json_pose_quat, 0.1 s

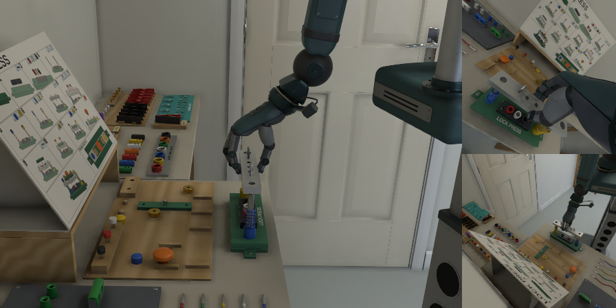R 178 430 132, -1 1 -100, 32 95 0, 28, tips 14 26 124, 24 68 125, 6 69 125. Base. Camera -768 759 558, 89 -27 -37, -28 -96 3
{"arm": {"position": [0.178, 0.430, 0.132], "rotation": [0.007, -0.161, -0.987, -0.003], "gripper": 0.028, "thumb": [0.014, 0.026, 0.124], "index": [0.024, 0.068, 0.125], "middle": [0.006, 0.069, 0.125]}, "base": [0.000, 0.000, 0.000]}

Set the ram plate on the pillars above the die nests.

{"arm": {"position": [0.178, 0.430, 0.122], "rotation": [0.008, -0.161, -0.987, -0.003], "gripper": 0.013, "thumb": [0.017, 0.058, 0.112], "index": [0.022, 0.052, 0.120], "middle": [0.005, 0.054, 0.119]}}
